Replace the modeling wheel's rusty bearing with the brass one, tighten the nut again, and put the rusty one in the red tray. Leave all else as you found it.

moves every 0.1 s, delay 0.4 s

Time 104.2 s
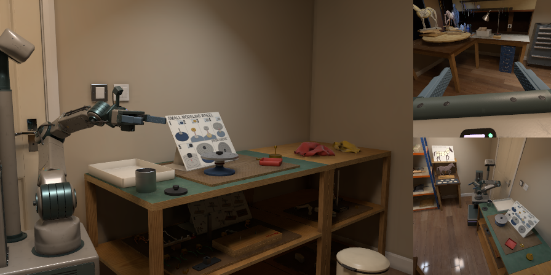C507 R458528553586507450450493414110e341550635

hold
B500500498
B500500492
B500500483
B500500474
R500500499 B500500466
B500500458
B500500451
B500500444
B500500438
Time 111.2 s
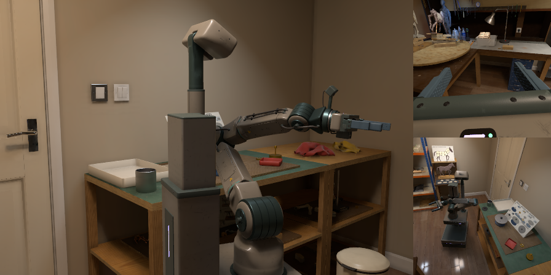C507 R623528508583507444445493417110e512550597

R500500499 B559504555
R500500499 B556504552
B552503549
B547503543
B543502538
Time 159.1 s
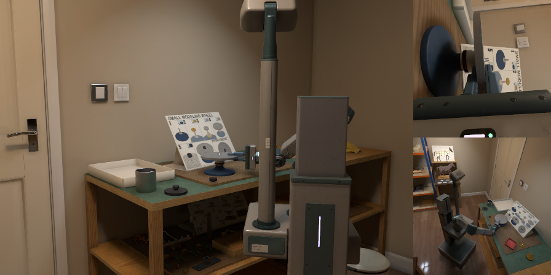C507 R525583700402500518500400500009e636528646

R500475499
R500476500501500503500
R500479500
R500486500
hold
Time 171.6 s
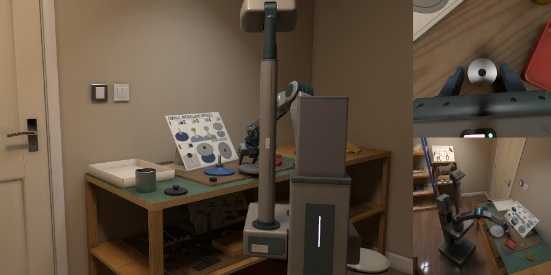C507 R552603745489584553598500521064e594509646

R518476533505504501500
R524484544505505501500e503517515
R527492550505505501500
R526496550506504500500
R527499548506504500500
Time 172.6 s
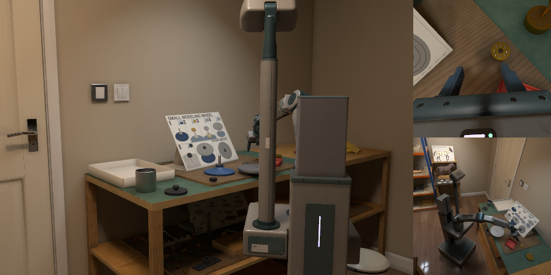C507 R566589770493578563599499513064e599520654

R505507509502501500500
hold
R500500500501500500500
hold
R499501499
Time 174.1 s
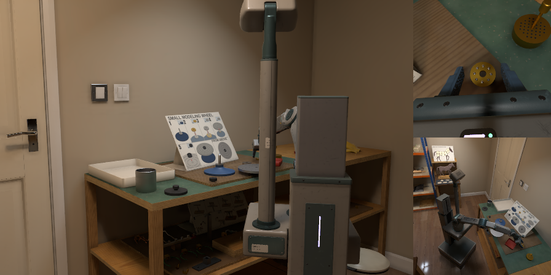C507 R575601786495572569600500507064e599536663

R500500500500500500460
R500500500500500500460
R500500500500500500460
R500500500500500500490
R500499500500500500490
R500494500500500500490
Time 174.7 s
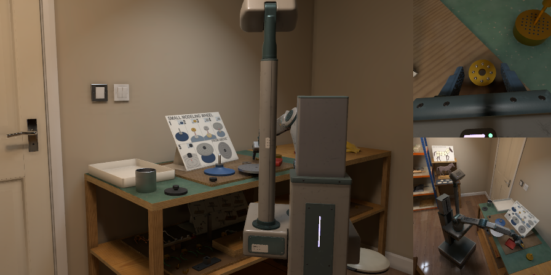C507 R576603786495572569600500507059e599537663

R500487500
R500475499
R500465498500499500500
R497453495500497500500
R494448490500497500500
R486451481500497500500e500466482
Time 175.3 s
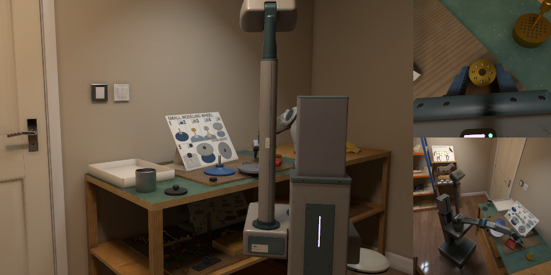C507 R575601786495572569600500507046e599536663

R478459471500497500500e498459476
R472472461500496500500e497455471
R469484455499496500500
R468494453499497500500
R467499452499498500500
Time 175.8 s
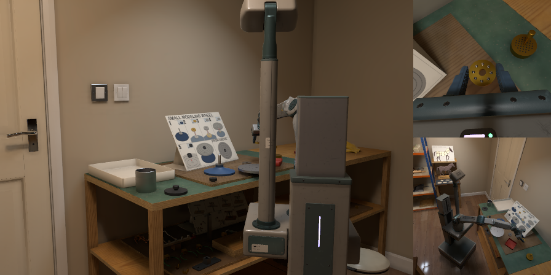C507 R573579783493572569599500510046e600525657

R466501452499498500500
R466501452500497500500
R466500452500497500500
R467500452499497500500
R466500452499497500500
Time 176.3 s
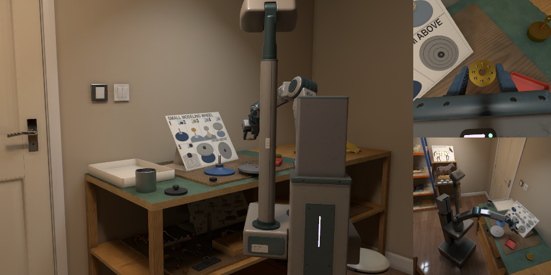C507 R555571758489572568599500516046e597504642

R466501452
R466500452500498500500
R466500453500497500500
R468501454499497500500
R470502456499497500500
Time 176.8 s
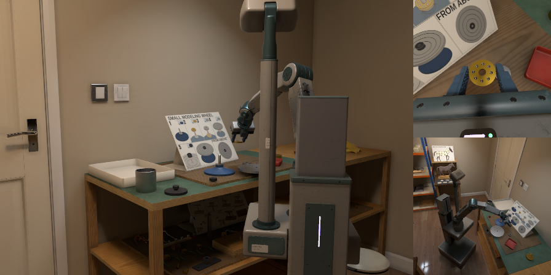C507 R540571736486572568598500521046e587491626

R473504461
R478506468500498500500
R483509476
R488511483500498500500
R494508492
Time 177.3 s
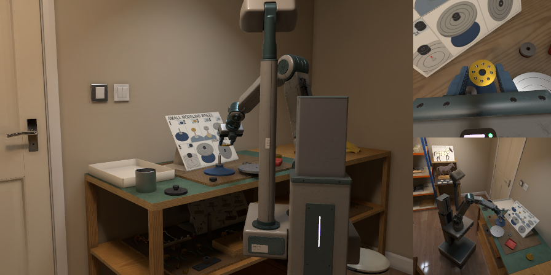C507 R522572711482572567597500526046e579484612

R498504497
hold
hold
R500500501
R500501502
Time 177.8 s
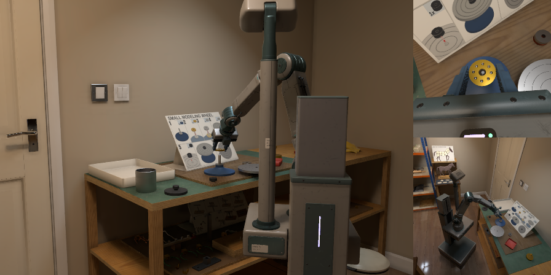C507 R515576701481572567596499528046e575483607

R499502503
R499504503
R500508502
R501514501e492503503
R500518500
R499521499
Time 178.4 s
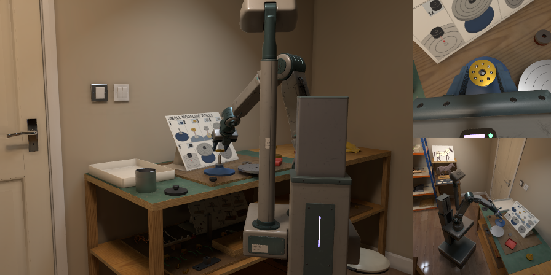C507 R515576702481572567596500528046e575483608

R500522500
R501521500
R501518500
R500513500
R500508499
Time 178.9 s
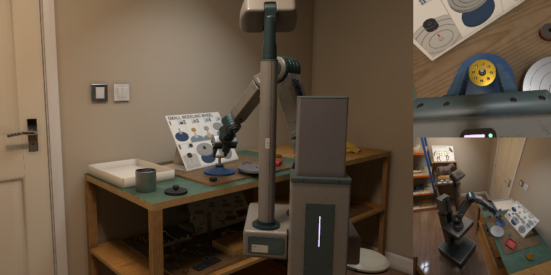C507 R515585702481572567596499528046e571485611

hold
hold
R500501500499500500500
hold
hold
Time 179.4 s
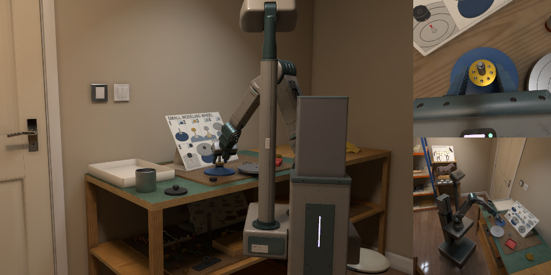C507 R515592702481572567596499528046e569488615

R500501500500500500517
hold
hold
hold
R500498500
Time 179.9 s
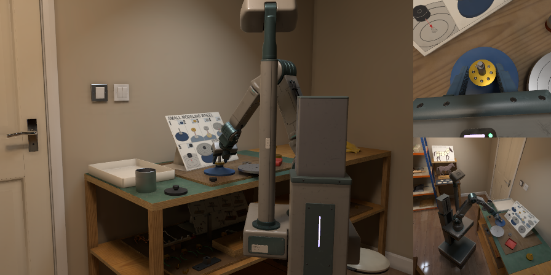C507 R515592702481572567596500528046e569488615

R500492500
R500484500
R501477500
R501474500
R500472500
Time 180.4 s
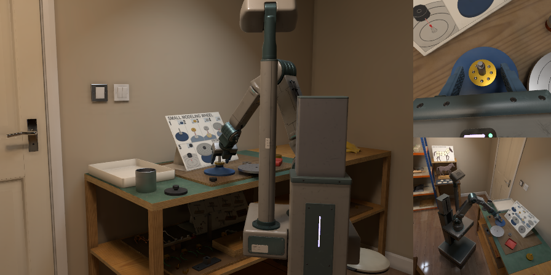C507 R515592702481572567596500528063e569488615

R502472502
R511474512499501500500
R522477525497501500500
R531485536496501499500
R536493542496501499500
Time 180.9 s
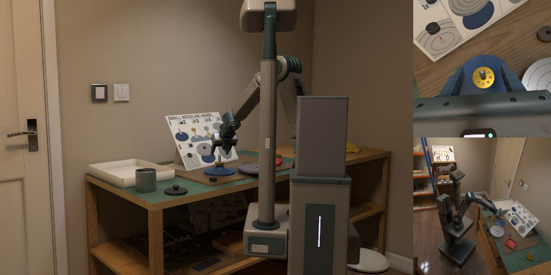C507 R515579702481572567596500528063e572485609

R538499545496501499500
R540501546496501499500
R539503545496501499500
R538507543496501498500
R535517539496502498500
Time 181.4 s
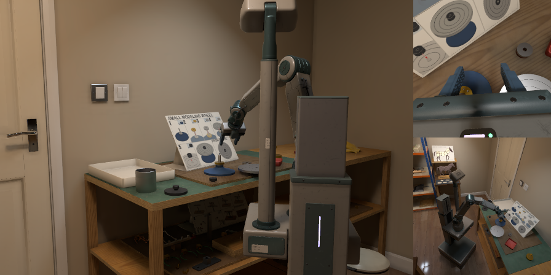C507 R528571718483576563597500526063e581485614

R530526534496502499500
R521533525497501499500
R513534515497501499500
R506531507498501499500
R503525503
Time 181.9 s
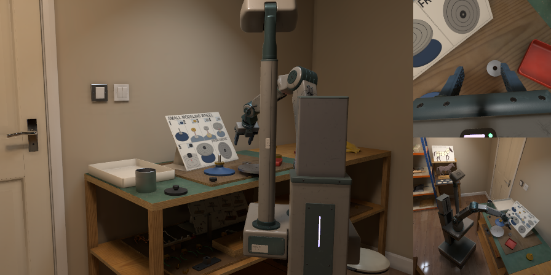C507 R547576739486581557597500523063e593495631

R501514501499500500500
R500505500
hold
hold
R500506499
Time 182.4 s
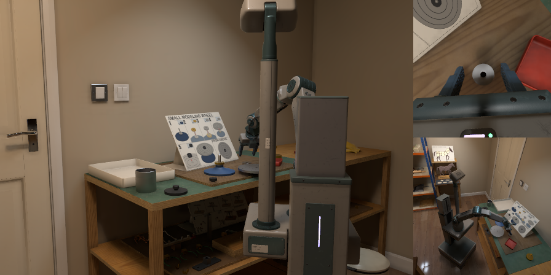C507 R552592745488584554597500522063e595504642

R501512499
R501517499
R500517500
R500515500
R500512501
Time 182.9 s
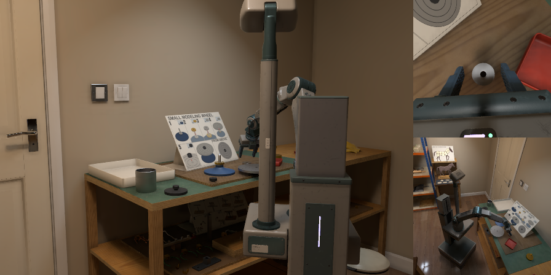C507 R552593745488584553597500522063e595505642

R500506500
hold
hold
R500500500500500500460
R500500500500500500460
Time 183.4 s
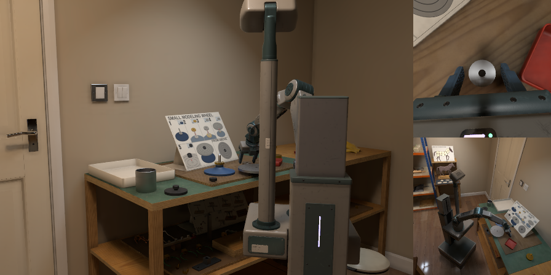C507 R552601745488584553598500522063e594507645

R500500500500500500460
R500500500500500500490
R500499500500500500490
R500494500500500500490
R500487500e499494495
R500476499500499500500
R498466498500497500500
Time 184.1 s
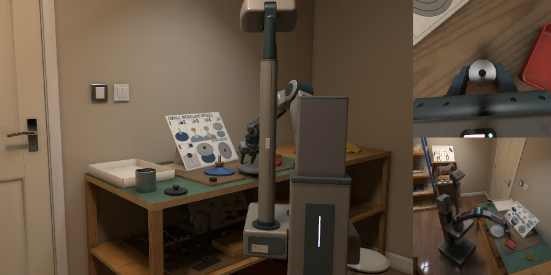C507 R552601745488584553598500522046e594507645

R495457494500495500500
R490453488500494500500
R481457478500493500500
R474465470500492500500
R468478463500492500500
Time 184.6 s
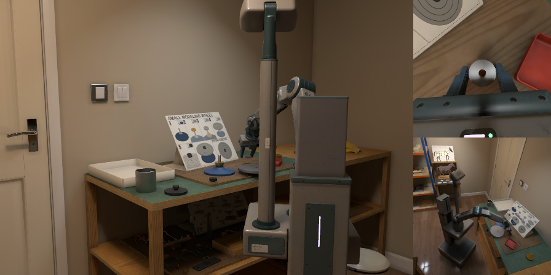C507 R552593745487584553597500524046e595504642

R465488460499493500500
R463496458499494500500
R463499458500494500500
R464501459500494500500
R467501462500495500500
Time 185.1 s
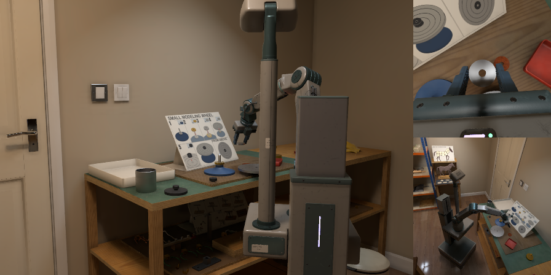C507 R540573731480584551593500537046e597495632

R471503467500496500500
R475505472500496500500
R482508479500496500500
R487509485500497501500
R493506492500498500500
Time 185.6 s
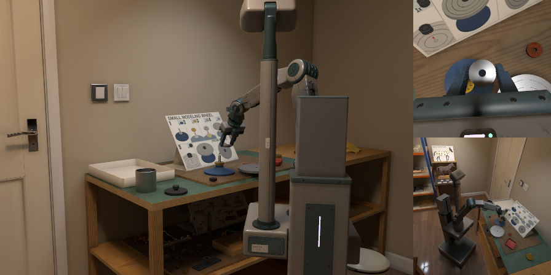C507 R523573712476584548589500545046e591488622

R497502497500499500500
hold
hold
R501501500
R501504501
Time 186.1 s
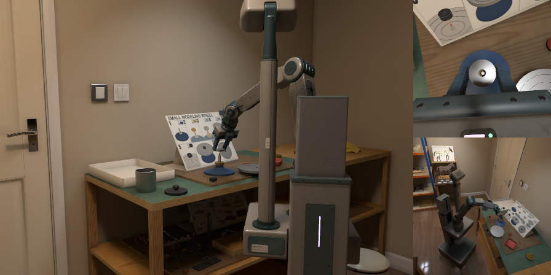C507 R514576702473584547586500550046e587487619

R501509501
R500513500
R500516499
R500517500
R500518500e491503504
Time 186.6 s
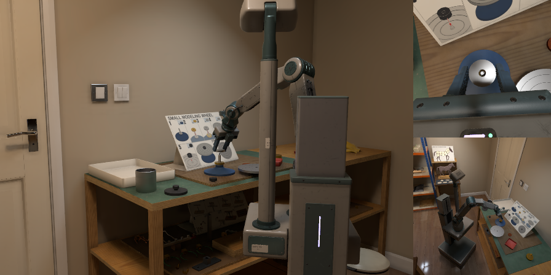C507 R515577702473584547586500550046e587487619

R501518500e490503504
R501515500
R501511500
R500506500
hold
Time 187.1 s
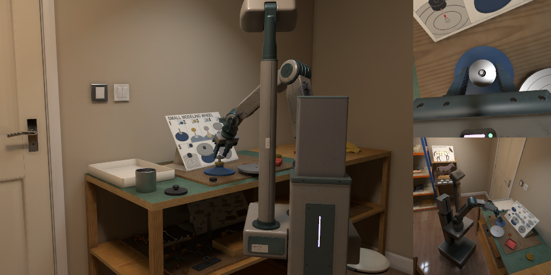C507 R515586702473584547586500550046e584489622

R500501500
hold
R500501500500500500517
hold
R500501500
hold
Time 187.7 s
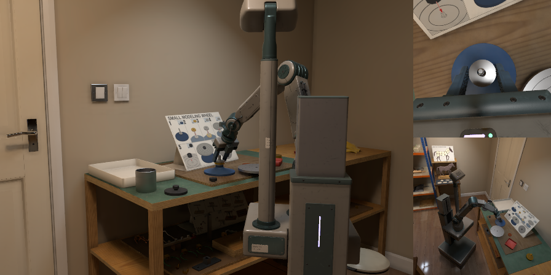C507 R515590702473584547586500550046e582490623

R500498500
R500489500
R501478500
R501469500
R503467499501498500500
R513471496507489499500
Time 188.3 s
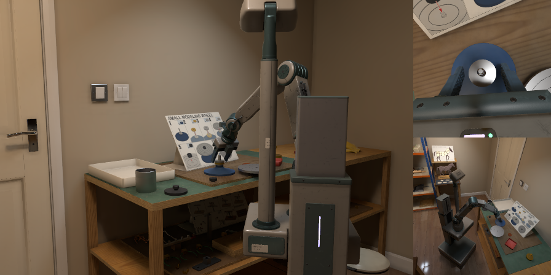C507 R515590702473584547586500550063e581490623

R526478494514480498500
R535488492517477498500
R537497491517478498500
R538503491516480498460
R542505490517481497500
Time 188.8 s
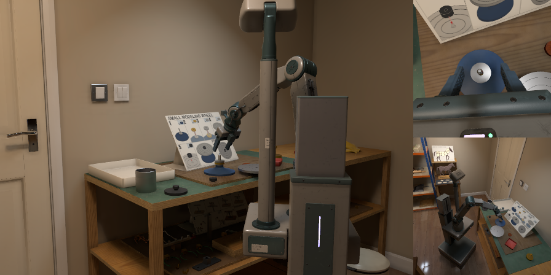C507 R518575702468581549581496558063e588486617

R545505489519481497500
R548505488521480497500
R550505487522480497500
R551505487523482496500e536508485
R550505486525483496500e534510487
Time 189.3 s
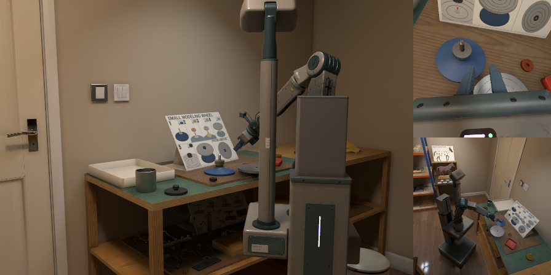C507 R538574697451566557554472579023e606483606

R550505486526484496500e539514490
R550507487526485496500e546521493
R547511488529486495500e555530497
R542518490531486495500e561542503
R532527493532488495500e564556512
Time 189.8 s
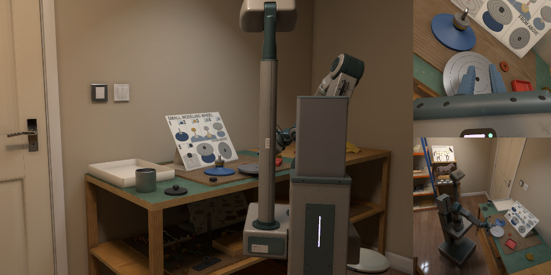C507 R562576690435544562526436573023e625486598

R520534497531490495500e560565518
R508535499528493496500
R502532501522495496500
R498527502517497497500
R497520502512498498500
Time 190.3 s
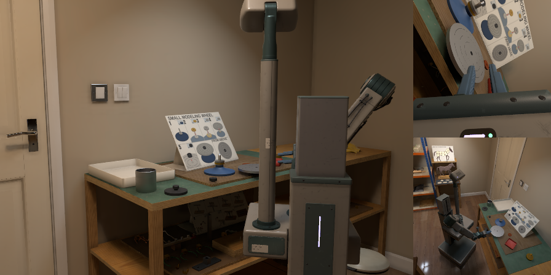C507 R583585684423516561506406533023e653504598

R498511501506499499500
R499503500
hold
R500500500500500500500
R499500501
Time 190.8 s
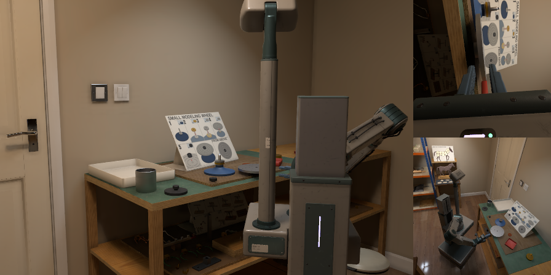C507 R583598685419500558500400501023e670531607

R493499506
R486499512
R479499515
R477499516
R477499516
R478500516
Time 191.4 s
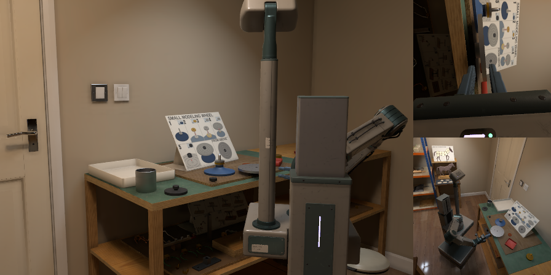C507 R582599686419500558500400500023e670533609

R482500514
R487500510
R493500505
hold
hold
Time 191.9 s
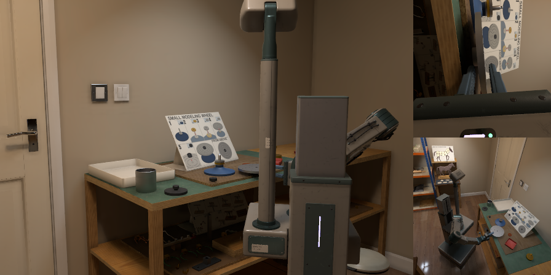C507 R571598694419500558500400500023e667536619

R500500500500500500476
hold
hold
hold
hold
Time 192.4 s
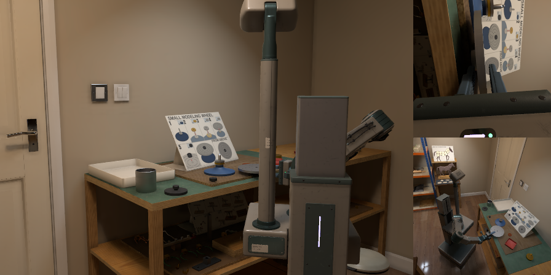C507 R567598696419500558500400500023e665538622

R500497500
R500490500
R500478499500498500500e498484490
R498465498501495501500
R493455498502492502500
R486450499502490503500
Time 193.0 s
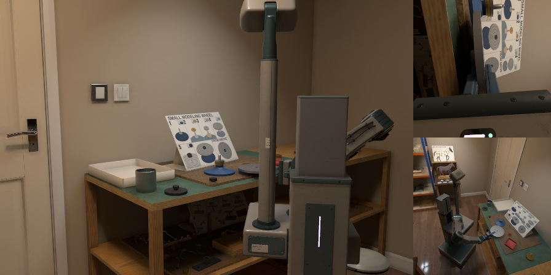C507 R567598697419501558499400501010e665537622

R475452500502488503500
R464460502501487502500
R453472504501488501500
R448484505501489502500
R449493505501490502500
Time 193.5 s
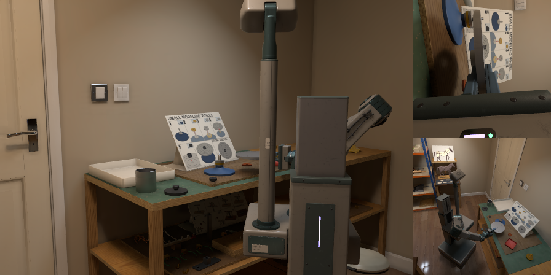C507 R564579696412501548499400501010e660523617

R452497506501491502500
R458498505501493502500
R465500504500494502500
R475503503500495502500
R482506501500495502500
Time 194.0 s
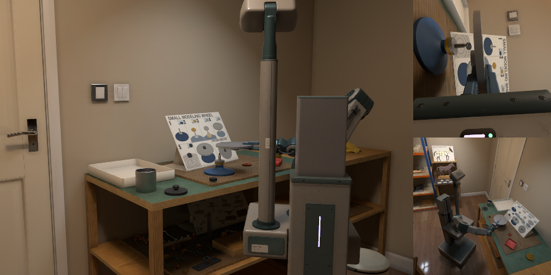C507 R542570698405501530499400500010e647517628

R491505501
R496501500
R500499500501500501500
hold
R501498500500500502500
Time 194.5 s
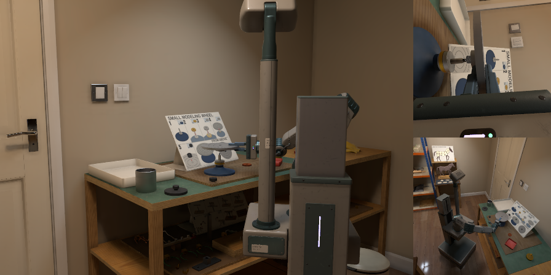C507 R525572700402501518499400501010e638522640

R500497499500500503500
R500500499
R500505500
R501508500
R501509500
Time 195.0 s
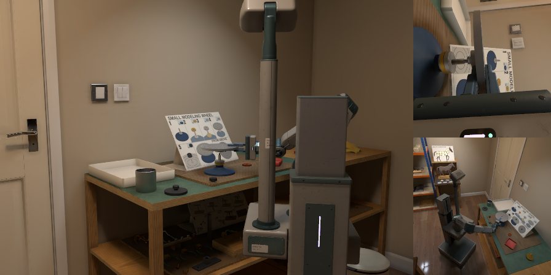C507 R525572700402501518499400500010e638522641

R500509499
R500509499
R500506499
hold
hold
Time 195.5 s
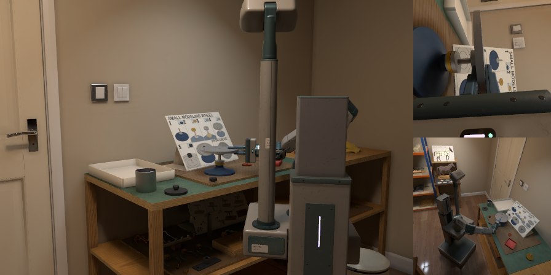C507 R525575700402500518500400500010e638525643

hold
hold
R501497500
hold
R501497500
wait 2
R500503500
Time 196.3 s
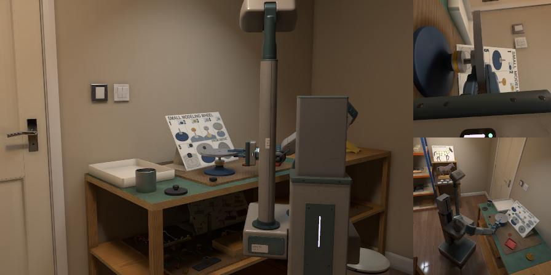C507 R525579700402500518500400500010e639528644

R500509499
R501512500
R501510500
hold
R500502499500500500526
hold
